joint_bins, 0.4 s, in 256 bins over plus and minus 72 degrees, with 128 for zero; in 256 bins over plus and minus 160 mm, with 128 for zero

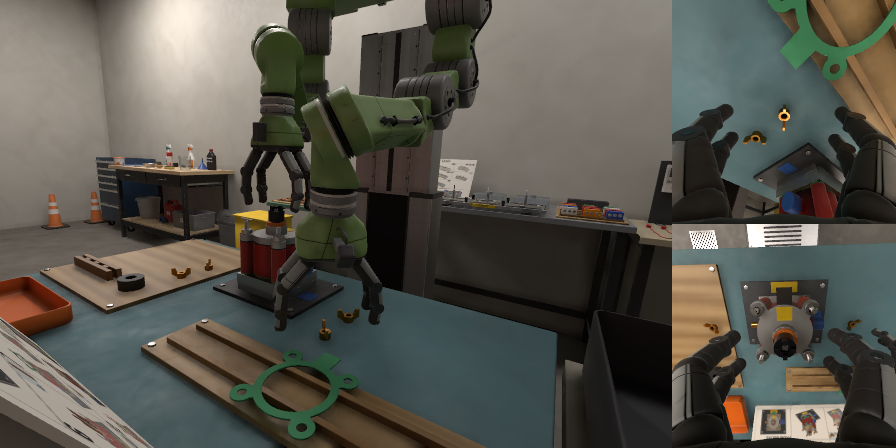R joints -30 -15 62 66 118 150 58, 428 0 178, -1 -1 -100, 1 100 -1, 97, tips 19 -56 147, 18 57 147, -18 56 147, -18 -56 147. L joints 1 1 56 27 151 109 -82, 520 179 46, -10 -10 -99, 70 -72 0, 114, tips 19 65 147, 18 -65 147, -18 -64 147, -18 64 147. Torso joints 847. Base. Camera 889 427 263, -82 -53 -20, -55 84 3

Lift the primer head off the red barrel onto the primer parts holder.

128 134 108 135 141 111 142 195 128 124 128 128 132 127 128 133 128 128 122 128 128 128 128 128 128 128 128 230 128 128 128 128 128 128 128 128 128 128 128 128 128 128 128 128
